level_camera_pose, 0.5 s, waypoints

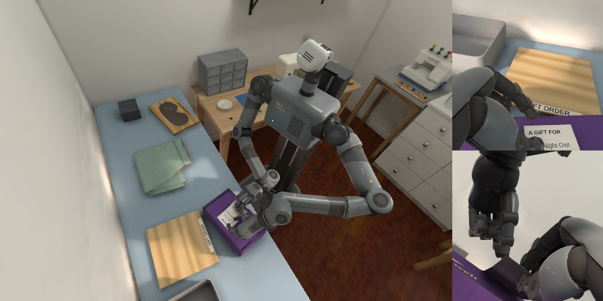R 119 946 434, -68 48 -55, -36 -87 -32, 0, tips 17 42 123, 24 55 124, 6 55 123, -14 43 56. L 88 930 355, -45 77 45, 60 -11 79, 11, tips 17 -27 123, 25 -65 125, 6 -44 75, -13 -40 67. Base. Camera 1046, 5 78 62, 100 -6 0
R530737358432548445464413468000t500500500i500500500m500500500r500500500 L522733339455577545560489579011t500500500i500500500m500500500r500500500 B500500500

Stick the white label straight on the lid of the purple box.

R530737358432549445464413467000t501506497i500494498m500497499 L516741346454577545560489579010t500501500m500500499r500501500
